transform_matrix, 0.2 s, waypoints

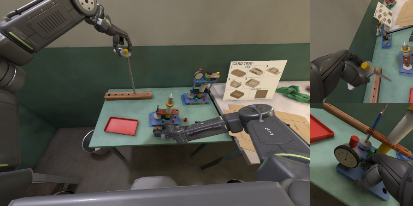R 419 -80 28, -4 27 -96, 100 2 -4, 35, tips 13 14 105, 18 62 105, 3 62 106, -10 62 102, -23 61 92. L 625 112 470, -1 0 -100, -70 72 0, 35, tips 13 -15 104, 19 -62 105, 5 -62 105, -8 -36 47, -18 -35 43. Base. Head -3 50. Camera 133 -4 688, 64 -3 -77, -5 -100 0
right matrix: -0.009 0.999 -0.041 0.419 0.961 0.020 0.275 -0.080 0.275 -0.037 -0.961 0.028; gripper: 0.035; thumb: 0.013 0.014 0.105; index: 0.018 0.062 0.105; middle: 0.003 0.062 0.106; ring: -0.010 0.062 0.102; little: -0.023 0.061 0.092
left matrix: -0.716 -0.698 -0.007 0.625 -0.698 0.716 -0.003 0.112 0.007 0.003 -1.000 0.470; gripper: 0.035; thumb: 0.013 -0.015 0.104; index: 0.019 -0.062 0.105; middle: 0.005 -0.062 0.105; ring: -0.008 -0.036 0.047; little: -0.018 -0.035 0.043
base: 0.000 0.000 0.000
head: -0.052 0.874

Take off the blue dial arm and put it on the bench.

right matrix: -0.008 0.999 -0.040 0.419 0.962 0.019 0.274 -0.080 0.274 -0.036 -0.961 0.023; gripper: 0.021; thumb: 0.013 0.047 0.094; index: 0.017 0.044 0.101; middle: 0.004 0.052 0.103; ring: -0.011 0.057 0.101; little: -0.022 0.060 0.092
left matrix: -0.716 -0.698 -0.007 0.624 -0.698 0.716 -0.002 0.112 0.007 0.003 -1.000 0.472; gripper: 0.020; thumb: 0.016 -0.053 0.089; index: 0.018 -0.042 0.100; middle: 0.005 -0.043 0.098
head: -0.051 0.874
